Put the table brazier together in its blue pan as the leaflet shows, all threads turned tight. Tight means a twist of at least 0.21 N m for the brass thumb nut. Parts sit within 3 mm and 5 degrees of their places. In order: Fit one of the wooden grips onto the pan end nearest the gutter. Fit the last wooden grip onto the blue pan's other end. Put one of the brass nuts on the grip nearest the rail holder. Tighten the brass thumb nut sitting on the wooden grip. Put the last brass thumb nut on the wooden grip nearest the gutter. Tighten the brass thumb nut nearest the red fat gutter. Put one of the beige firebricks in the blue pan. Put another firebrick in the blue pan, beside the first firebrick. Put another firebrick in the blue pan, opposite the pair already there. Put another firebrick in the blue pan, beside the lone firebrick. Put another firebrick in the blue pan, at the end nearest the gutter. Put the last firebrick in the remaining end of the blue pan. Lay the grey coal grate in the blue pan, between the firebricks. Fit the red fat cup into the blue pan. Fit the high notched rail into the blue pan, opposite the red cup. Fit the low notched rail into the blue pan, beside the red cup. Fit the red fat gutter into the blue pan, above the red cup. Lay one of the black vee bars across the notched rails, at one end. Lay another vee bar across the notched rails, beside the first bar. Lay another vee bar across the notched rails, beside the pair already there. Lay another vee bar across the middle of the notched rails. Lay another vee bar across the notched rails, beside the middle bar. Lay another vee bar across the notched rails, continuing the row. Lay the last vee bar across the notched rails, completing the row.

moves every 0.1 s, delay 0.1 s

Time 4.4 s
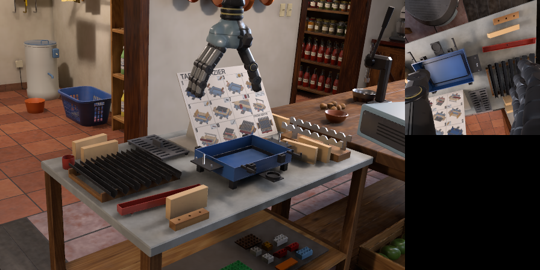C519 R523571553500600500407500464152t500408676i530590678m500590678r470590678e614433539

hold
R508500499t500503500i500497500m500497500r500497500
R520500498500501500500t500507500i500493500m500493500r500493500
R536499497500502500500t500510500i500490500m500490500r500490500
R548499496500502500500t500510500i500490500m500490500r500490500
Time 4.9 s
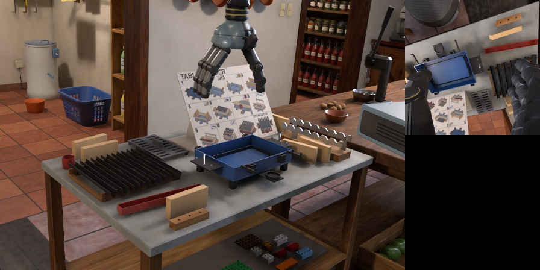C519 R527571552501600500406500465149t500413677i530585679m500585679r470585679e616432538

R551499496500502500500t500509499i500490499m500490499r500490499
R547499496500503500500t500508499i500489499m500489499r500489499
R538500497t500507500i500489500m500489500r500489500
R528500498t500506500i500490500m500490500r500490500
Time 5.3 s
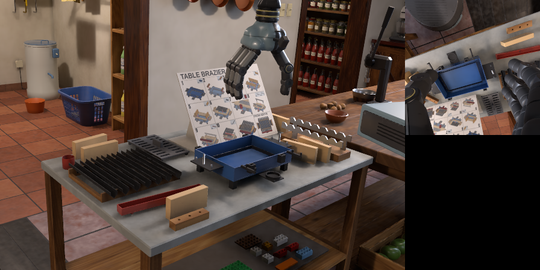C519 R547571550500600500405500468124t500424676i530571678m500571678r470571678e630425532

R516500499500501499500t500507500i500489500m500489500r500489500
R506500500t500508500i500489500m500489500r500489500
Rt500509499i500489500m500488500r500488500
R500500500t500509499i500489500m500489500r500489500
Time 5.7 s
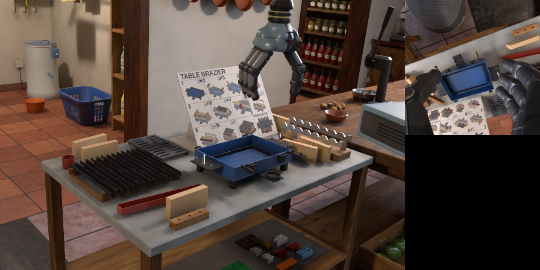C519 R553571549500600500405500469107t500430676i530560678m500560678r470560678e635424530

Rt500509500i500488500m500488500r500488500
Rt500510500i500488500m500488500r500488500
Rt500510500i500488500m500488500r500488500
Rt500511500i500488500m500488500r500488500 B500500501
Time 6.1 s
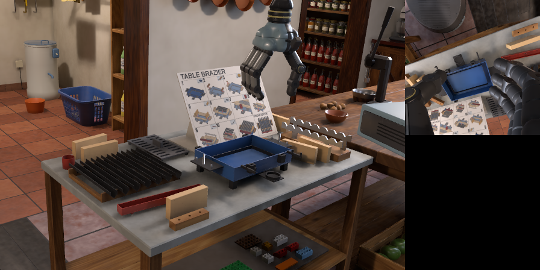C519 R553571549500600500405500469080t500441676i530545678m500544678r470544678e635424530

Rt500510500i500488500m500488500r500488500 B500500506
Rt500511500i500495500m500495500r500495500 B500500513
Rt500511500i500495500m500495500r500495500 B500500521
R500500499t500512500i500497500 B500500528
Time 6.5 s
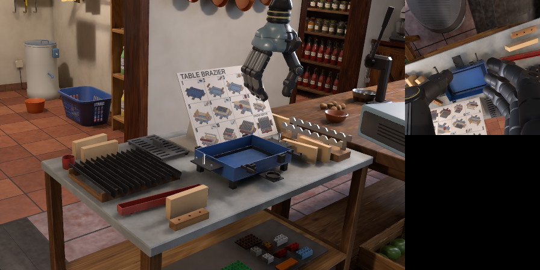C519 R551571547500600500406500467057t500453676i530533678m500533678r470533678e635424529

Rt500512500 B500500535
R500500499t500502500i500498500m500498500r500498500 B500500542
Rt500508498i500495499m500495499r500495499 B500500548
R500500499500499500500t500502500i500499500m500499500r500499500 B500500555
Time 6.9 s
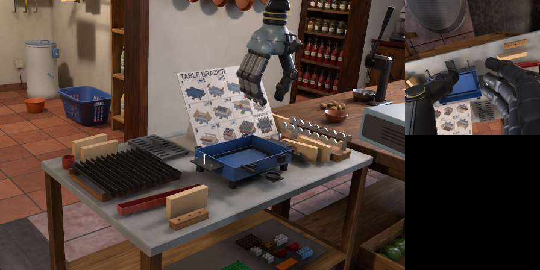C519 R548571536500600500409500459045t500463676i530531678m500531678r470531678e632424526

Rt500502500 B500500560
Rt500507499i500498500m500498500r500498500 B500500566
Rt500502500i500502500m500502500r500502500 B500500570
B500500575
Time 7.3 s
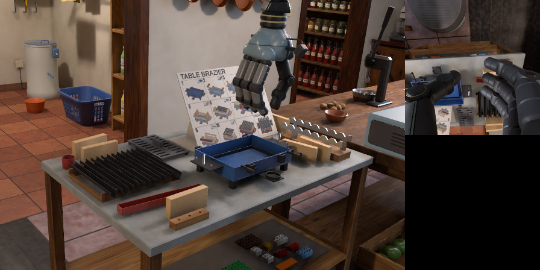C519 R543571511500600500419500442038t500467675i530528678m500528678r470528678e628424519

B500500578
B500500581
B500500583
B500500585
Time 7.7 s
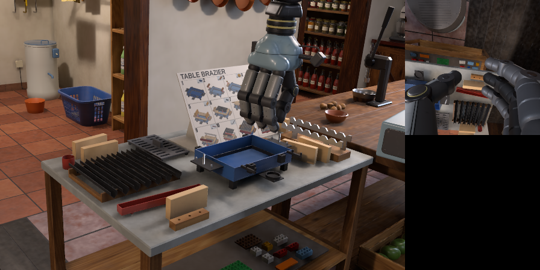C519 R544571483500600500433500425040t500468675i530531678m500531678r470531678e625424509

R500500499 B500500586
B500500586
B500500586
B500500585
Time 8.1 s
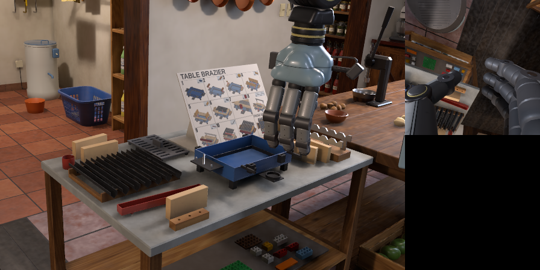C519 R551571452500600500453501412040t500468675i530531678m500531678r470531678e624424497

B500500583
R500499501 B500500580
B500500577
B500500574
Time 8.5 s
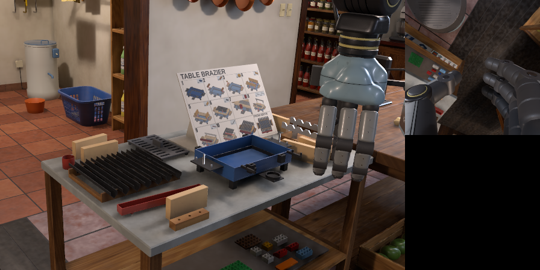C519 R563571429500600501472501404040t500468675i530531678m500531678r470531678e626424486

B500500570
B500500565
B500500559
R500500501 B500500553
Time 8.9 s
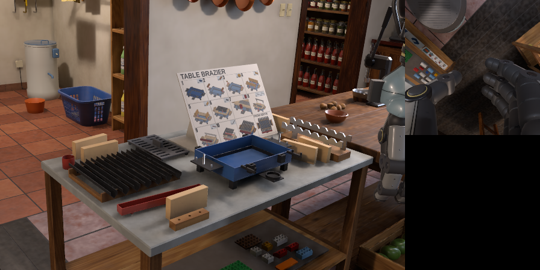C519 R581571407500600501494501400040t500468675i530531678m500531678r470531678e630424477

B500500547
B500500541
R499500501 B500500534
B500500526
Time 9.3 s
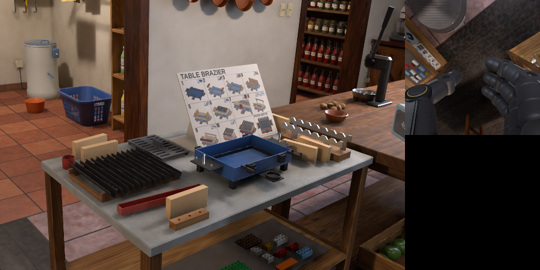C519 R594571396500600501506501400040t500468675i530531678m500531678r470531678e633424472

B500500519
B500500511
B502500505
R499500501 B511500501
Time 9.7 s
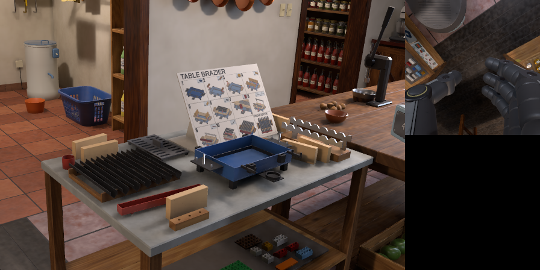C519 R599571393500600500511501401040t500468675i530531678m500531678r470531678e635424469

B526500499
B542500499
R497501499500501499500 B553500499
B559500500
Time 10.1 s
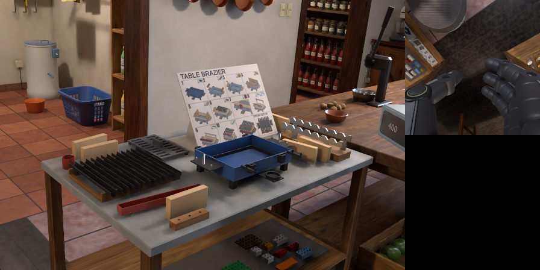C519 R590571391500600500511500401040t500468675i530531678m500531678r470531678e626424468

B557500499
B550500500
B538500500
B522500500
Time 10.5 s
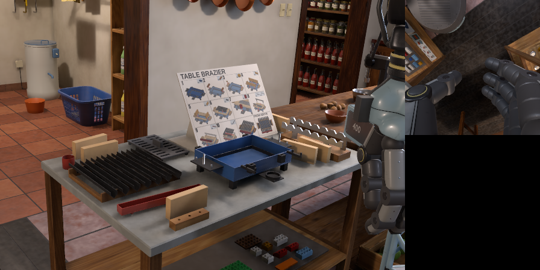C519 R565571387501600500510500401040t500468675i530531678m500531678r470531678e604424464

B508500496
B501500489
B500500478
R498500501 B500500466
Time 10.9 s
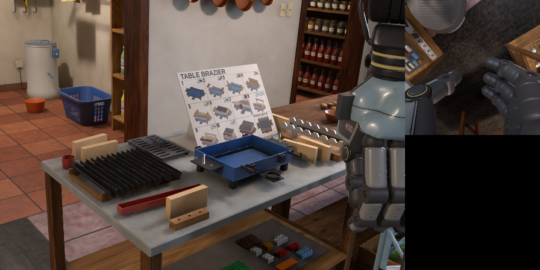C519 R561571388500600500509500400040t500468675i530531678m500531678r470531678e598424464

B499500455
B499500445
R500500501 B499500437
B500500430
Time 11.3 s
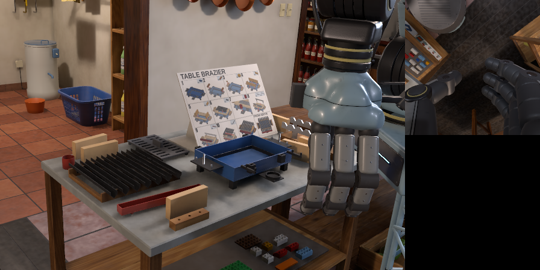C519 R547571399500600500495500400040t500468675i530531678m500531678r470531678e595424468

R499500501 B500500425
R500499501 B500500421
B500500420
B500500420
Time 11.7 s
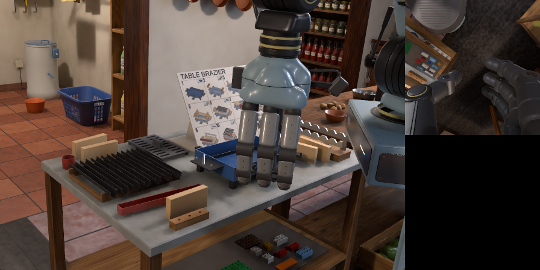C519 R531571417501600500477500403040t500468675i530531678m500531678r470531678e591424477

B500500423
B500500426
B500500432
R500500500 B500500439
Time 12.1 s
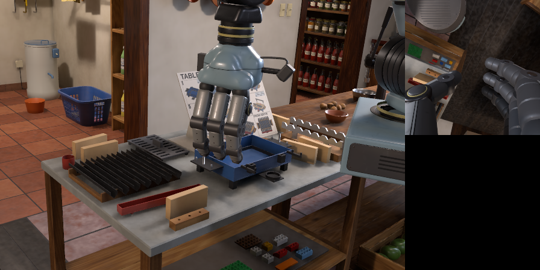C519 R517571441501600500457500410040t500468675i530531678m500531678r470531678e588424488

B500500448
B500500458
R500500499 B500500469
B500500481
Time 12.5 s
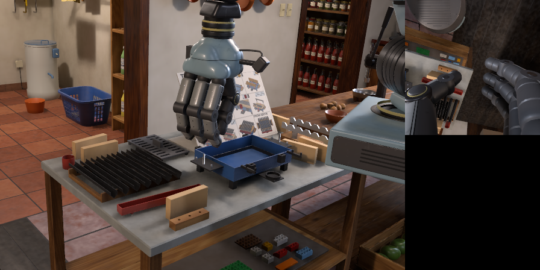C519 R510571462501600500443500418040t500468675i530531678m500531678r470531678e588424495

R501500499
R501500499
hold
hold
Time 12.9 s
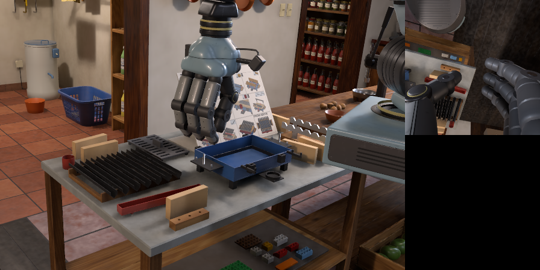C519 R510571464501600500441500419040t500468675i530531678m500531678r470531678e588424497

hold
R498494510500501500500t500497500i500503500m500503500r500503500
R495490523500502500500t500494500i500506500m500506500r500506500
R492490540500503500500t500490500i500509500m500509500r500509500
R490496551500503500500t500489500i500511500m500511500r500511500
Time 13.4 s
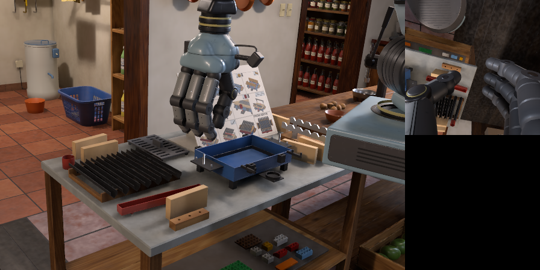C519 R509569468500600500440500420044t500466676i530533678m500533678r470533678e590423498

R488503556500503500500t500488500i500511500m500511500r500511500
R488510555500504500500t500487500i500512500m500512500r500512500
R489521552500505500500t500487500i500512500m500512500r500512500
R490531546500505501500t500487500i500512500m500512500r500512500
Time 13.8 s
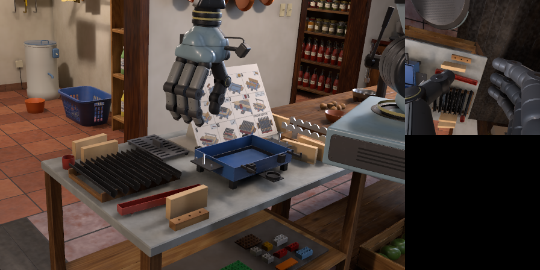C519 R505569489500600499436500423070t500453676i530546678m500546678r470546678e589423503

R492542537501505501500t500487500i500512500m500512500r500512500
R494549527501506501500t500487500i500512500m500512500r500512500
R496555516500505501500t500487500i500512500m500512500r500512500
R498558509500504501500t500489500i500510500m500510500r500510500
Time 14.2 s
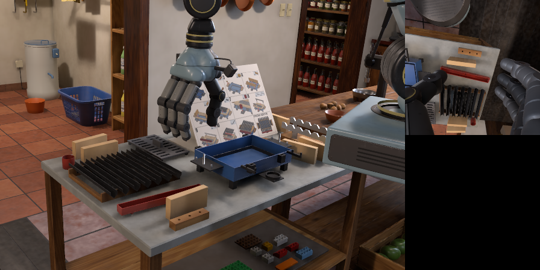C519 R502582503500600499432499427095t500440676i530558678m500558678r470558678e577428508

R500558504500504501500t500492500i500507500m500507500r500507500
R500558500500504501500
R500558498500503501500t500498500
R500558498500503501500
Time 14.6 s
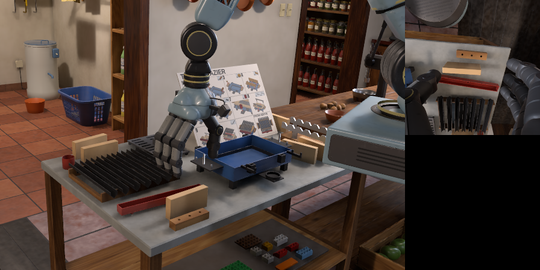C519 R502608507500600499426499432119t500428676i530570678m500570678r470570678e557438511

R501553498
R501546498500502501500
R501535499
R500524499
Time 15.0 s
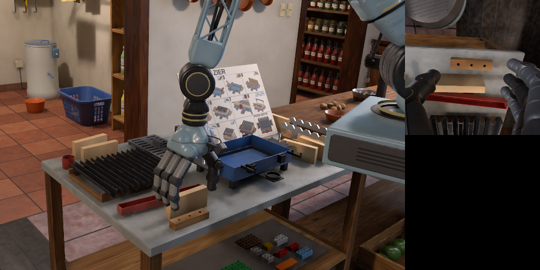C519 R502630507500600499424499435120t500428676i530570678m500570678r470570678e539451511

R500512499
hold
hold
hold
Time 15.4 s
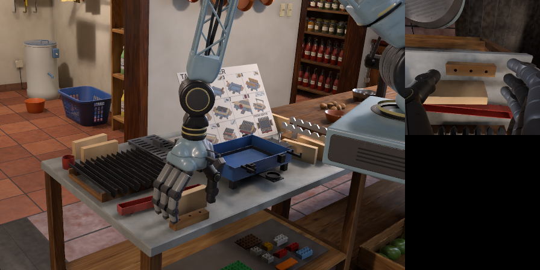C519 R501636507499600499424499435120t500428676i530570678m500570678r470570678e534456510

hold
R501508501500501500500
R501515502
R501519501
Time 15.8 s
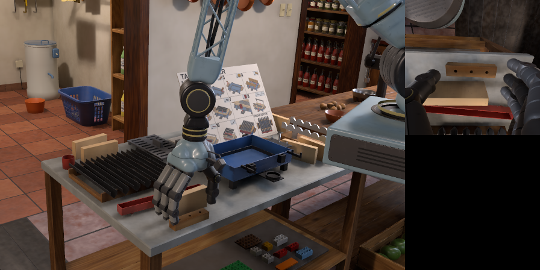C519 R502638507499600499423499436120t500428676i530570678m500570678r470570678e534457510

R500516500t500503500i500499500m500499500r500499500
R501512500t500506500i500495500m500495500r500495500
R500508501t500509500i500492500m500492500r500492500
R500505501t500510500i500490500m500490500r500490500
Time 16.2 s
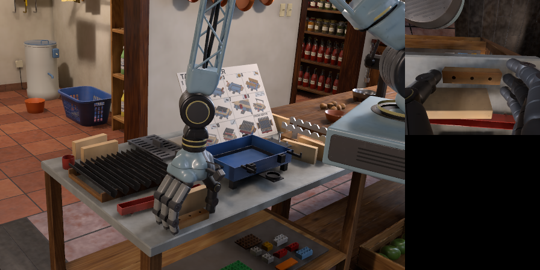C519 R502644507499600499423499436114t500431676i530568678m500568678r470568678e529462510

Rt500501500i500499500m500499500r500499500
Rt500508501i500498500m500497500r500498500
Rt500517501i500495501m500492501r500495501
Rt500523500i500490501m500488501r500490501
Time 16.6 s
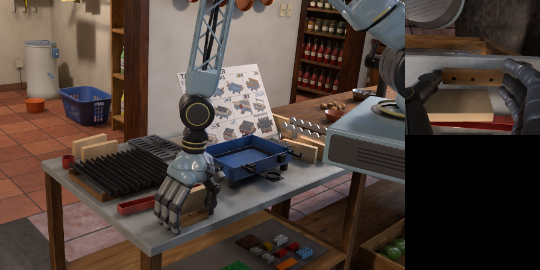C519 R502645507499600499423499436107t500435676i530563678m500565678r470563678e528463510

R500496499
R500489499500501501500t500522498i500490499m500479500r500490499
R500479501500504501500t500518498m500475500
R501469502500508500500t500515498m500478500
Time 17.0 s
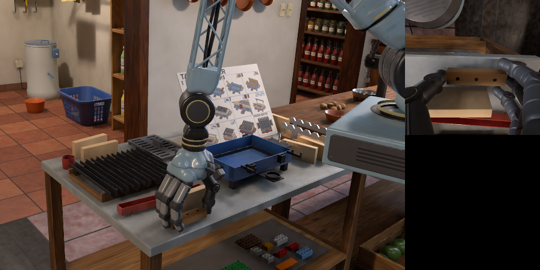C519 R502642507499600499423499437104t500443676i530551679m500570678r470551679e529461509

R500459505500513500500t500509500i500501500m500480501r500501500
R501450510500519500500t500505500i500504500m500483501r500504500
R502446517500525500500t500503500i500506500m500484501r500506500
R503448525500531499500t500502500i500506500m500486501r500506500e544466498
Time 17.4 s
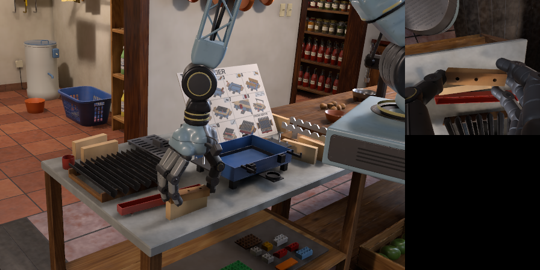C519 R502625510498600500411498454105t500441676i530551678m500569677r470551678e541449509

R504455535500535499500t500502500m500488501e538473498
R504464543500538500500t500502500i500503500r500503500e530480502
R506475551500539500500t500502500i500503500m500490501r500503500e520487507
R506486556500537500500t500502500e509495511
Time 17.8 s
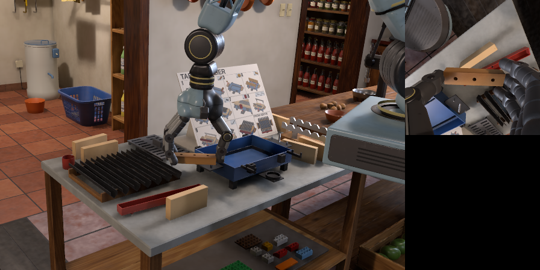C519 R504608524497600500400497502106t500438676i530556678m500567678r470556678e558437509

R506494558500532499500m500492500e501501515
R507499559500525499500t500505500i500499500m500489500r500499500e497504519
R508503560500522500500t500508500i500498500m500489500r500498500e493507521
R507507559501523500500t500510500i500497500e490509522
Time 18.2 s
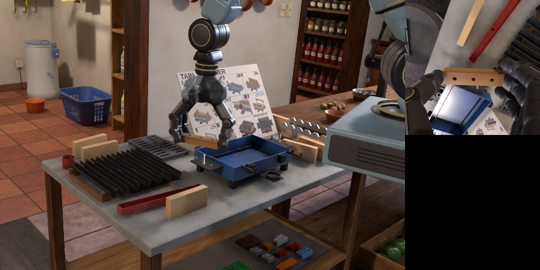C519 R508605547498600500410498543106t500436676i530557678m500565678r470558678e560437515

R506515549501525500500i500498500r500498500e483514520
R504527533501525500500t500508501m500490501
R502531517501520500500m500490501
R501527507501511500500t500506501i500501500r500501500
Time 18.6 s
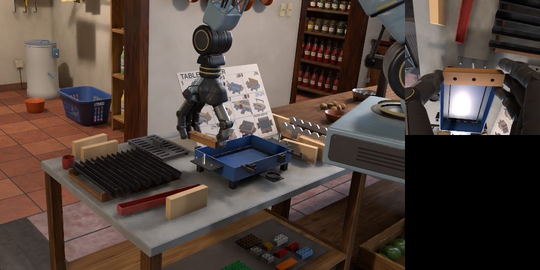C519 R510613565499600501430498571105t500437676i530556678m500566678r470556678e554442524

R500517501501504501500t500505500m500490501
Rm500491501
R500502499
R500500500500500500500t500505500
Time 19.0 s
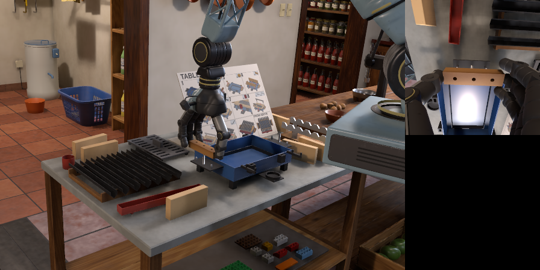C519 R510619566498600502435498576106t500437676i530556678m500566678r470556678e548447527

hold
hold
R501500498
R502501497499500500500
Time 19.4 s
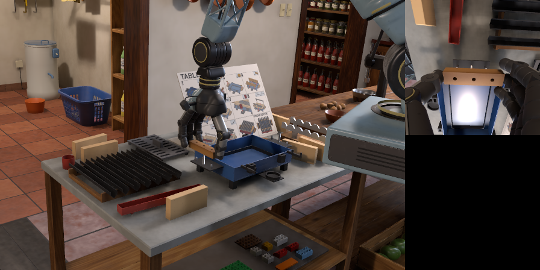C519 R510619566499600502435498576106t500437676i530556678m500566678r470556678e548447527

R502503497t500506500
R501504499m500491500
R500505500
R500505500
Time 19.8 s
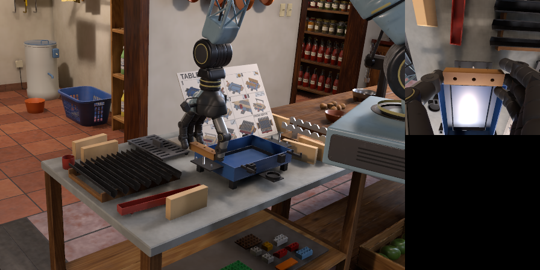C519 R511620565499600501435498576106t500437676i530556678m500566678r470556678e548447528

hold
hold
hold
R500504500
R500509500t500505500m500491501
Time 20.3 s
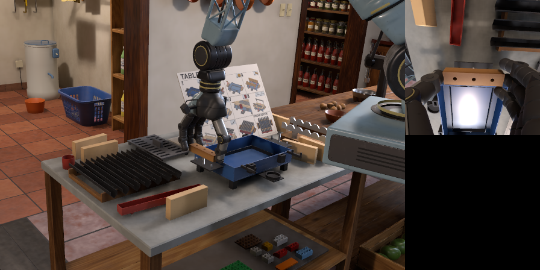C519 R511622565499600501435498576106t500437676i530556678m500566677r470556678e547448529

R500513501
R500512500
R500512500500500501500
R500510500
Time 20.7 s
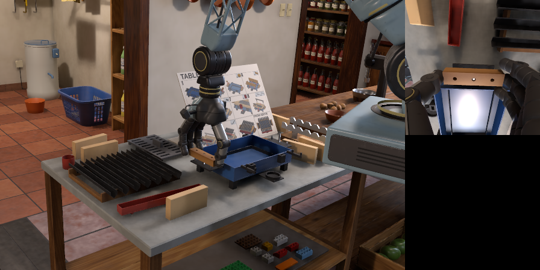C519 R511626565499600501435499576106t500437676i530556678m500566678r470556678e544451531

R501507501
hold
R500500499
hold
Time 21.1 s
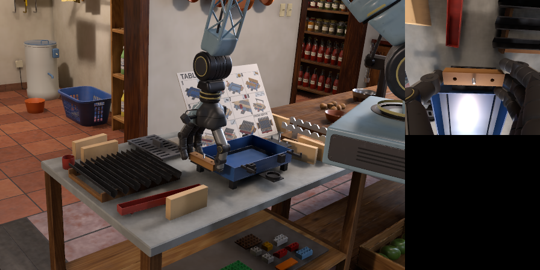C519 R511629565498600501435498576106t500437676i530556678m500566678r470556678e543453533

hold
Rt500503500m500495500
Rt500501500m500500501
Rt500499500m500501500
Ri500501500r500501500
Rt500498500i500502500m500501500r500502500
Rt500498500i500503500r500503500
Rt500494500i500506500m500505500r500506500
